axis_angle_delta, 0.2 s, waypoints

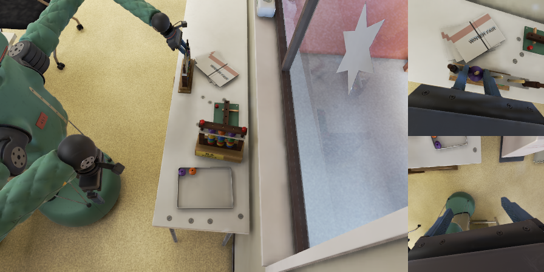R 470 -402 385, 0 0 -100, 0 -100 0, 110. L 779 389 142, 57 -9 -82, -17 -99 0, 33. Base. Camera 731 -736 1221, 7 49 -87, 99 -10 3

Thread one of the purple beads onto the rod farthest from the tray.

right position: 0.0 0.0 0.0; rotation: 0.61 0.79 -0.05 0.1
left position: 0.0 0.0 0.0; gripper: 4.8
base: 0.0 0.0 0.0
